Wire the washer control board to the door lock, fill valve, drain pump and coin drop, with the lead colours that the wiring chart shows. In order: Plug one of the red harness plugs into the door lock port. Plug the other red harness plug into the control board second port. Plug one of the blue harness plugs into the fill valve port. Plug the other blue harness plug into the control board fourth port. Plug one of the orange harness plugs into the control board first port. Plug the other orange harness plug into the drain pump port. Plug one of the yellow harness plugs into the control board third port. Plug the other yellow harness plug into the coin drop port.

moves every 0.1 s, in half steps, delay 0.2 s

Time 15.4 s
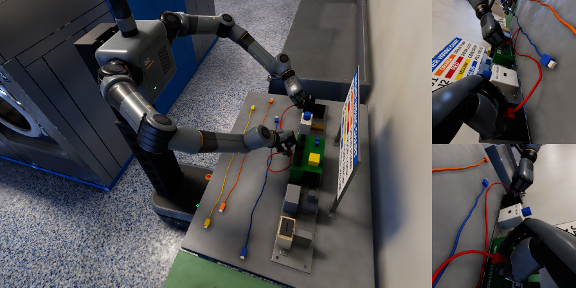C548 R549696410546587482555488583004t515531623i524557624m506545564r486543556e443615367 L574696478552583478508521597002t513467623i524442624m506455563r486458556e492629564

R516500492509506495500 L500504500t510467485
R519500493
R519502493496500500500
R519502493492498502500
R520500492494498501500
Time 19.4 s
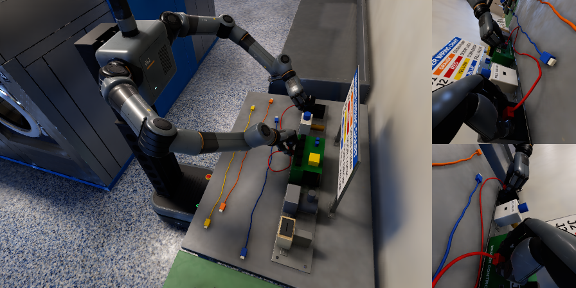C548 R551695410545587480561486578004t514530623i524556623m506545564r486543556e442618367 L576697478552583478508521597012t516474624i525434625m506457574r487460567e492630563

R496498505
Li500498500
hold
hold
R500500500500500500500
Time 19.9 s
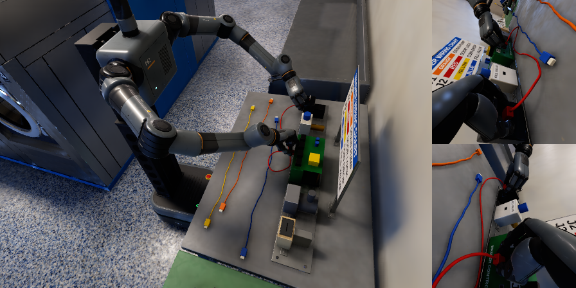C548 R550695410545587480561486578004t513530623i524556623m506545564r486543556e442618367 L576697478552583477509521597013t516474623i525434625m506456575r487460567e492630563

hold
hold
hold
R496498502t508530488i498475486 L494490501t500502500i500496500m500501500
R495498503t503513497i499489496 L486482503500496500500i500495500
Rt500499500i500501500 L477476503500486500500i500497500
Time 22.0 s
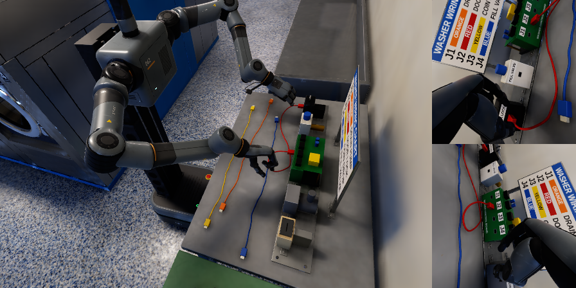C548 R521684375527586457593488536012t516526623i525566625m506544575r487541566e409612353 L557685474548584525433516573016t516476623i526431625m506457575r487460567e498608558

R470498437498538501500e483496497 L484500481503468501500
R472498436498536501500e486496498 L486502480503468501500
R471500434496536500500e490496498 L486508482503468501500
R473500433496538500500 L488508481503470501500
R470504432498538501500 L489516483503470501500
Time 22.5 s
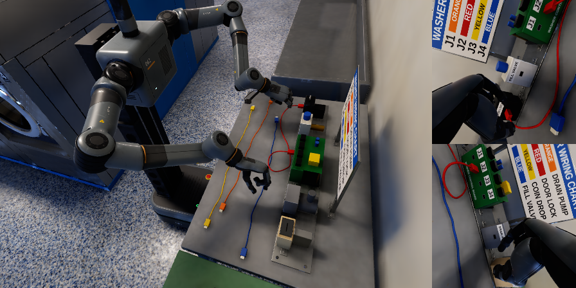C548 R512683357511585448599488501012t516526623i525566625m506544575r487541566e404610352 L553686470537584540414514549016t516476623i526431625m506457575r487460567e502611545

R470502428497536499500 L492522484503468501500
R469504422496536500500 L494528488501468502500
R468508420496536502500 L496532488501470502500
R467514418498536501500 L498534492502478499500
R469518417497532499500e504500500 L498532496502488499500
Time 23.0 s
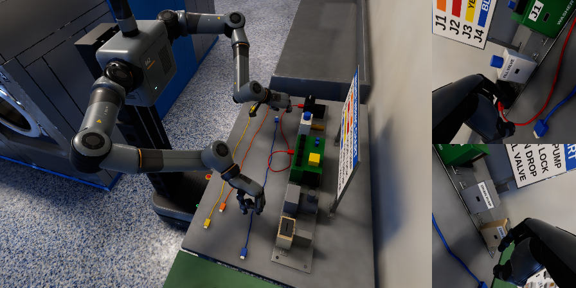C548 R502685336491584446593488466012t516526623i525566625m506544575r487541566e402610352 L550692467522583551403512522016t516476623i526431625m506457575r487460567e503619531

R473526429497524499500e503504501 L498518501
R478532444498516501500 L499506503
R485536467498508501500 L501500502500500500500
R493534481
R496522493
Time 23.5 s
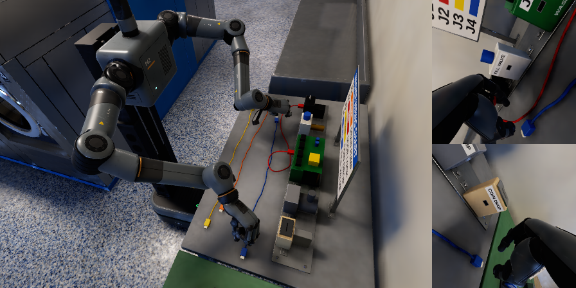C548 R495692318480583448585488448012t516526623i525566625m506544575r487541566e403613352 L550697466519583553402512517016t516476623i526431625m506457575r487460567e503623528

hold
R499500503
hold
hold
hold
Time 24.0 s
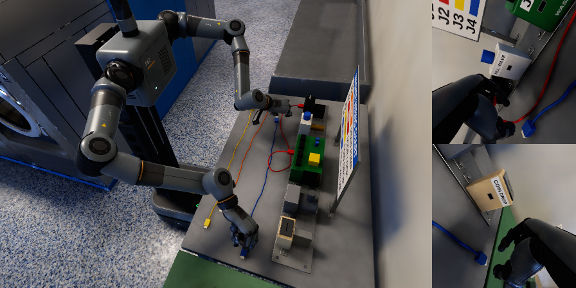C548 R495695317480583448585487448012t516526623i525566625m506544575r487541566e403614352 L550697466519583553402512517016t516476623i526431625m506457575r487460567e503623528

L498498501
R501498502 L496496502
hold
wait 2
R502510499t500498500i500503500 L490506507500490500500t501499500i500502500e499502494
R504522498499500498500t500497500 L482514514499480498500t501492499i499507499m500500499r500500499e497510490
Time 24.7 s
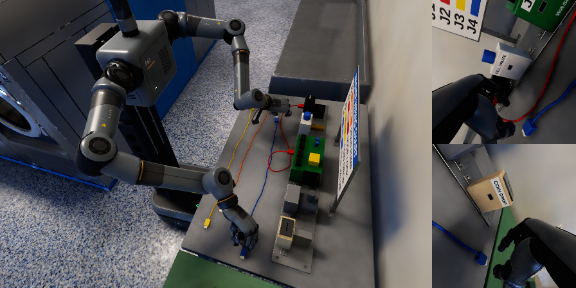C548 R495695318480583448585487448012t516526623i525566625m506544575r487541566e403614352 L550696467519583552402512517016t516476623i526431625m506457575r487460567e503622528

R502530499 L483524511499474498500t500499500i500501500r500501500e494522483
R502532499499498498500 L488530508499474498500t501491498i500508498r500500499e492530475
R503528501 L494532505499482498500t500503501i500498501r500500501e493522481
R500524500 L497532504500490500500
R498518501 L498524501
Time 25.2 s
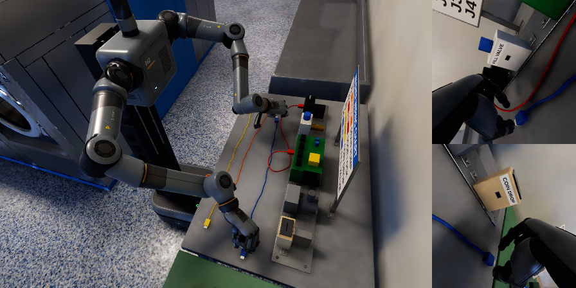C548 R496702317482583447585486449017t516523623i526569625m506544575r487541566e405619353 L546702469510583555401514497007t517470623i525437624m506457574r487460566e501628524

R498512501 L498518501t500502500i500498500m500500501
R500506500
L498508501
Lt500501500
hold
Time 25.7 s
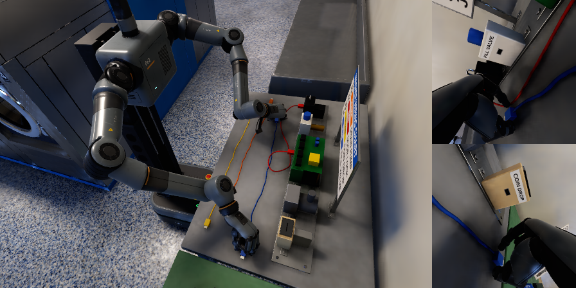C548 R495706317482583447585486449017t516523623i526569625m506544575r487541566e406620353 L546706469509583555401515494013t517474624i525432625m506457575r487460567e500630522

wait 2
R500500500500498500500t500506500i499494500 L501506502501506502500t500495500i500504500
R500502500500496500500t500511500i499489500 L501506502501510502500
R500502500500496500500t501506499i500495499 L501506502500508500500i499504500
Rt501500500i500498500 Lt500496500i499505500
Rt501502500i500495499 L498506501499502503500t500496500
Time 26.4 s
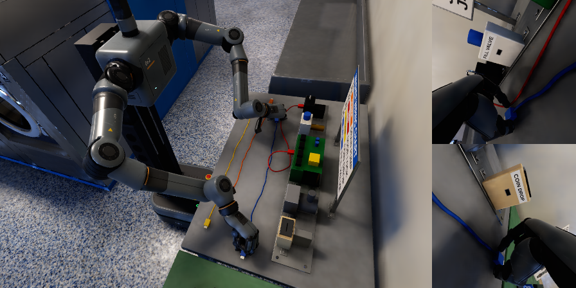C548 R495706318483583447586486451006t516530624i525562625m506544575r487541566e405620353 L546706469512583555401515498008t517471624i525435625m506457575r487460567e501629523

Rt501510498i499488497m500500498r500500498 Lt500501500i500502500
Rt501517495i498483493m500500497r500500497 L500508500t500495499i499508498m500500499r500500499
Rt502518494i499483493m500500497 Lt501487496i499515495m500500497r500500497
Rt503518494i499483493m500500497r500500497 Lt502481494i498520492
Rm500500497r500500497 Lm500500497r500500497
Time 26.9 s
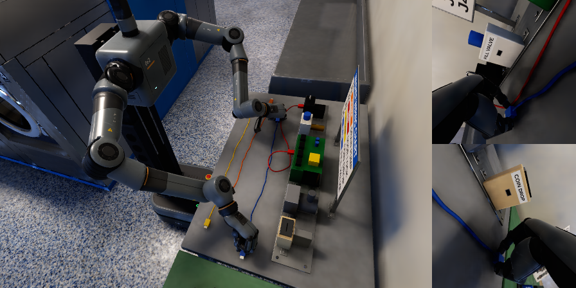C548 R495706317483583446586486451003t515531623i525559624m506544572r487541564e405620353 L547706469512583555401515499004t517467623i525437625m506457575r487460567e501629524

Rm500500497 L496506500m500500497r500500497
Rt505517495m500500497r500500497 Lm500500497r500500497
Lm500500497r500500497
Rm500500497r500501497 Lm500500497r500500497
R501498502t506519494i499481492m500500497 Lt504483494i498521492m500500497
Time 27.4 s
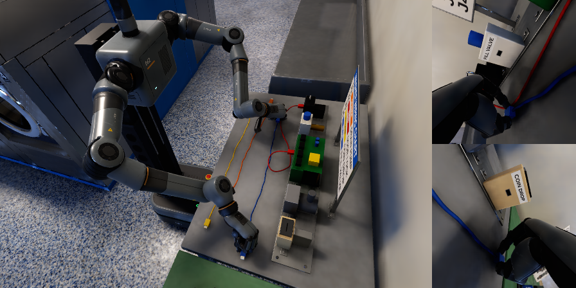C548 R495706317483583446586486451003t515532623i525559624m506544568r487541560e405620353 L547706469512583555401515499001t515465623i525438625m506456570r487460562e501629524

R502484504t506521493i498480491m500500497r500501498 L497496499501506502500t504481493i498522491m500500497r500499497
R503468505m500501498r500501499 L497486499501514502500m500500497
R505454518500492500500r500501499 L501480497500522500500i498522491
R507448537500484500500 L502480495500530500500m500499498r500499499
R509452554499476498500 L504482494499534498500
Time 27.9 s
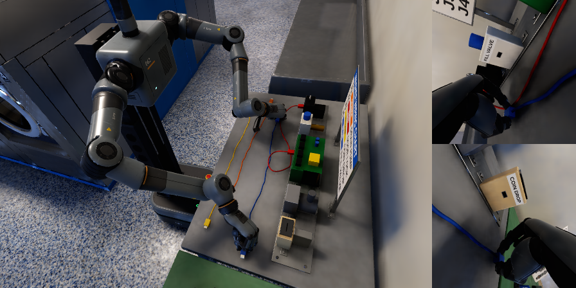C548 R496701318484583446587486452003t515532623i525559624m506544564r487542557e403617352 L546704469516583554401515506001t513465623i525439625m506456565r487459557e502627527

R512460563499468498500 L504484494499534498500e507468530
R515470564500464500500 L504490494500534500500
R516478562500464500500 L504490491500534500500
R514486558500464500500 L503492492501534497500
R514490558499464498500 L504494494501534497500
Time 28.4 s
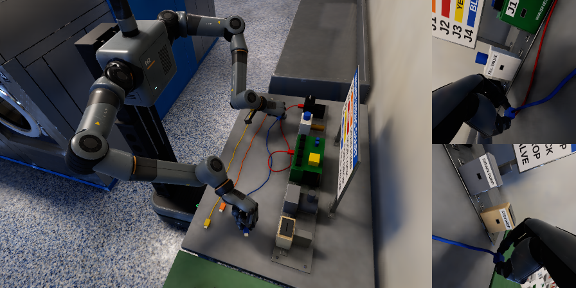C548 R500690334500582443596485478003t515532623i525559624m506545564r486543557e398610352 L548700467532583546408515537001t513465623i525439625m506455564r487458557e503620535

R515492555501464497500e491488500 L505494493500534500500
R514494554502464499500e493488499 L505494493500534500500
R514494549500464500500t507521492i498479491e496490500 L504494494499534498500
R516498548500464500500 L504496494499534498500
R517498550499464498500 L505496493500534500500
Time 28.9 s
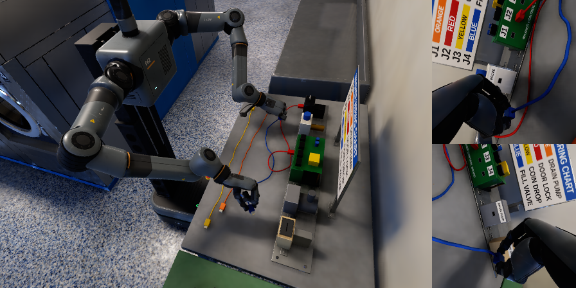C548 R505687349520582446598484512003t515532623i525559624m506545564r486543557e395607352 L550698464547582533426516565001t513465623i525439625m506455564r487458557e503615542

R517498550499464498500 L505496493500534500500e497484524
R517500547502464499500 L506498495499534498500e496486522
R520498548502462499500 L505496493499532498500
R521500550499464498500 L506498495500532500500
R522504552499464498500 L506498495500534500500
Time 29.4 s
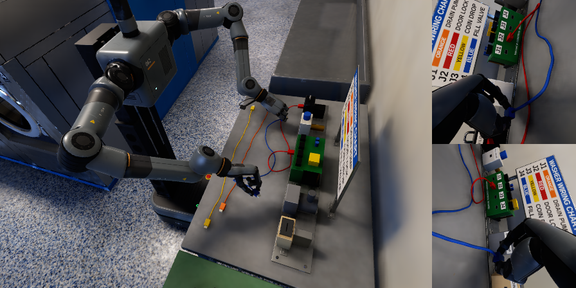C548 R510686363538581456588483545003t516532623i525559625m506545564r486543557e396609352 L551697461556581516451517585001t513465623i525439625m506455564r487458557e501611549

R526504552500464500500 L508496494500534500500
R531504556500464500500 L507498492499534498500
R537506560499462498500 L507500492499534498500
R543510559499464498500 L509498491500534500500
R551514557500472500500 L509498491500534500500
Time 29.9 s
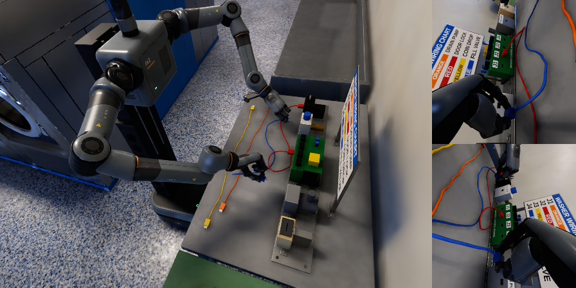C548 R518688379552580471566483573003t516532623i525559625m506545564r486543557e403616352 L553697458560580498481517597001t513465623i525439625m506455564r487458557e499614555

R556518548500480500500 L510500488500534500500
R553520534 L512500487500532500500
R547522517500496500500 L512498485500528500500
R538516503 L513498482498518501500
R527512495 L510498479
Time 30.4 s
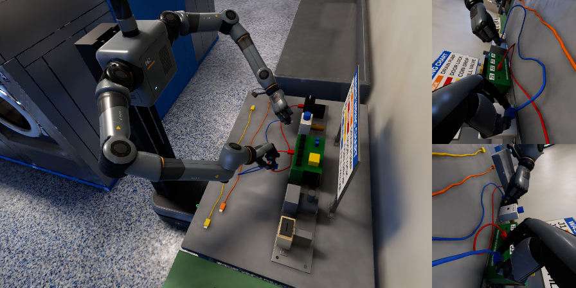C548 R533692392557580481551484585003t516532623i525559625m506545564r486543557e418624356 L556696454556580480512516598001t513465623i525439625m506455564r487458557e496627558

R513506495 L504500487
L502498495
hold
hold
R500500500
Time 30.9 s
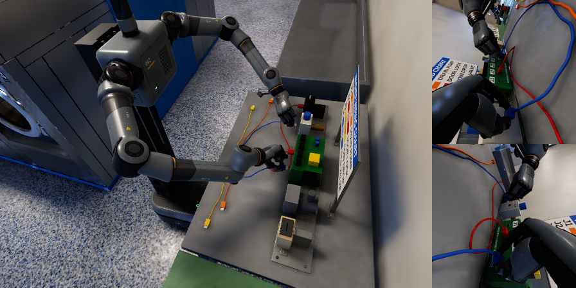C548 R538695391557580482550483585003t516532623i525559625m506545564r486543557e421626358 L558696451555580476517517597001t513465623i525439625m506455564r487458557e496629555

hold
R504500498506506499500 L502500499498496501500
R506500495513512498500 L504500500493490504500
R506502495513512498500 L504498500488486508500
Rt507520493i498478490 L507498501488484508500
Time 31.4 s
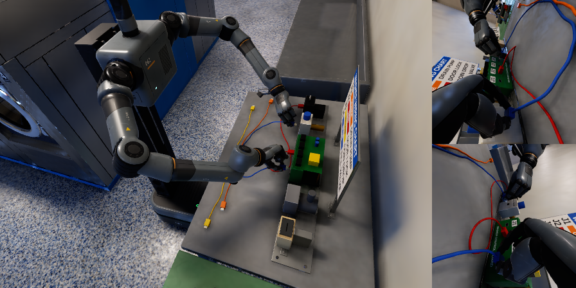C548 R538695391557581483554479582003t516532623i525559625m506545564r486543557e420628358 L558696451555580476513520597001t513465623i525439625m506455564r487458557e495630556

R500500500502502499500 L507498501488484508500
L506500499488484508500
R500500500 L506500499489488505500
R504500500 L506498499
R508500498 L508500498500498500500
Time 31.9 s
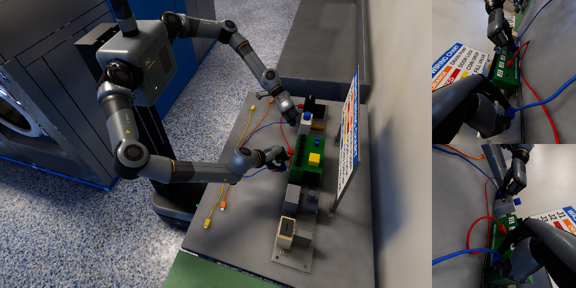C548 R539695390557581484556476579004t518532623i525559625m506545564r486543557e420630358 L560696451552582475498531595001t513465623i525439625m506455564r487458557e493635556

R508500498 L509500495
R507500496 L507500496
R507500496 L508500498
R508500498 L508500498
R512502496 L511502499
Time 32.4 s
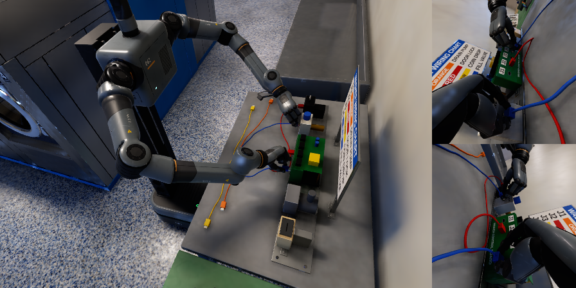C548 R541695390557581484556476579004t518532623i525559625m506545564r486543557e421630359 L562696450552582475497531595001t513465623i525439625m506455564r487458557e494635555

R511502495
R510502493 L510504497
hold
Rt502521493
hold
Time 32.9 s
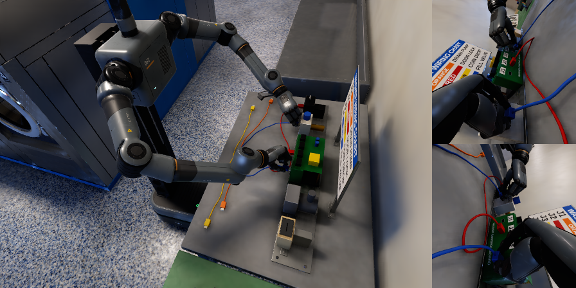C548 R541695390557581484556476580004t520532623i525559625m506545564r486543557e422630360 L562696450552582475498531595001t513465623i525440625m506455564r487458557e494635554

R504504495t503530487i498470484 L511504499496496502500t508471487i498529485r500499500
R499504498t504532486i498468483 L511506499488492504500t508469486i498531484
R496502502t505533485i498468482 L513506498488492504500t508468485
R496500506 L515506499495494503500
R499502507 L516504496502498499500
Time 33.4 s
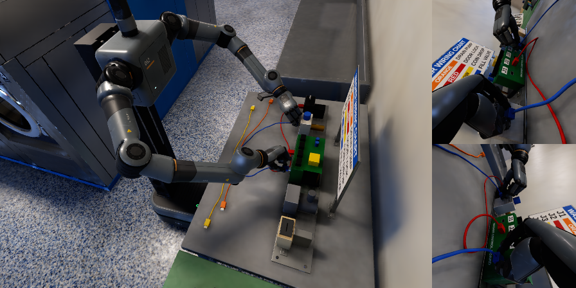C548 R540695390557581484556476579003t515532623i524558624m506545564r486543557e421630359 L563696450551581472493536593000t511465622i525441624m506455564r486457557e492640555

Rt509531487i498470484 L517504494511504495500
R507504496t509529488i498471485 L518504495513504495500t513469485
R511504495t509528489i498473486 L517504498
R512502496t509526490i498475487 L520506499500498500500
R514504497t509524491i498476488 L521506498494496501500
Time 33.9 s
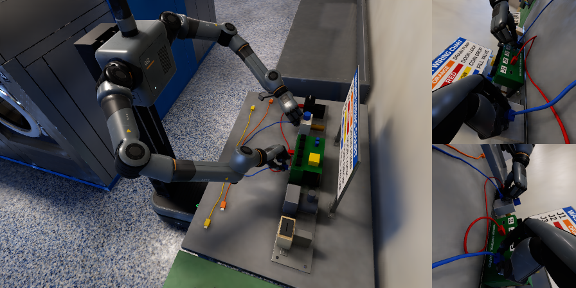C548 R540695391557581484556476579003t514532623i525558625m506545564r486543557e422630359 L563696449552582476495531595000t509466622i524443624m506455564r486457557e494635553

R515506495t508523492i498477490 L521506498494496501500
R516506492t507523492i498478490 L520508499
R516506492
R515506490t506522492i498479490 Lt515467485i498526485
R516506492 L520508499500498500500
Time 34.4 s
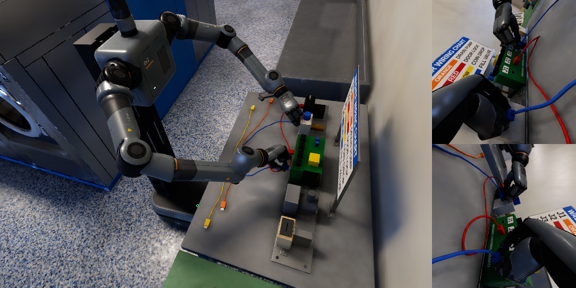C548 R541695391557581484556476580004t517531623i524558625m506545564r486543557e423630360 L564696449551582473494534594000t509466622i524443624m506455564r486457557e493638553

Rt505523492
Rt506529489i498476488
Rt506533486i498472485
R512506494t507534485i498471484 L520510499504498498500
R505504497t507534485 L520510499505500497500
